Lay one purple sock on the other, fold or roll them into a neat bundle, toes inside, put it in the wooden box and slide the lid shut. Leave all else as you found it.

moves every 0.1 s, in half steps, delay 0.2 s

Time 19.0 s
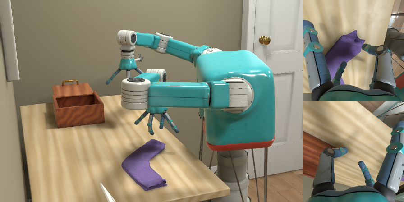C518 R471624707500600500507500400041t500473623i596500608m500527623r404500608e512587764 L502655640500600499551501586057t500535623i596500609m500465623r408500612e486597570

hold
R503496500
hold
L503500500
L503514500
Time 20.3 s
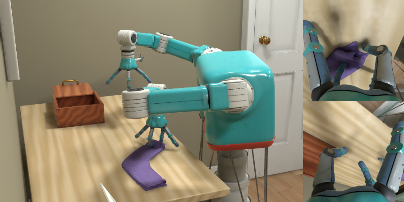C518 R471624707500600501507501400041t500473623i596500608m500527623r404500608e512587764 L502669642498600498550502586056t500534622i596500609m500465622r408500612e486605572

L501506499m500501502
Lt500501501
Lm500501503
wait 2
Lt500496500m500504501
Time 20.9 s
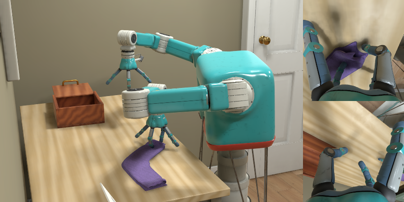C518 R471624707500600501507501400041t500473623i596500608m500527623r404500608e512587764 L502669642498600498550503586056t500535623i596500609m500465623r408500612e486605573

L501506499t500495500m500505500
L499506496t500495500m500502500
L499504493t500495500m500499500
L499504493t500495500m500499501
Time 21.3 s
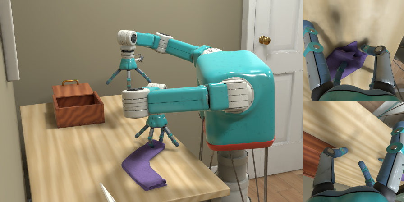C518 R471624707500600501507501400041t500473623i596500608m500527623r404500608e512587764 L502669641498600497550503586051t500531623i596500609m500467623r408500612e486605573

L499504493t500495500m500498501
L497504491t500495500
L496504490t500495500
L496504490t500495500
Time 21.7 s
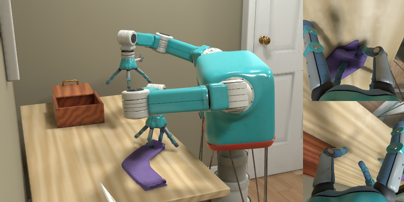C518 R471624707500600500507500400041t500473623i596500608m500527623r404500608e512587764 L501669640499600498551502586043t500526623i596500609m500470622r408500612e486605571

L496504490t500495500
L496504490t500495500
L496504490t500495500
L497504491t500495500
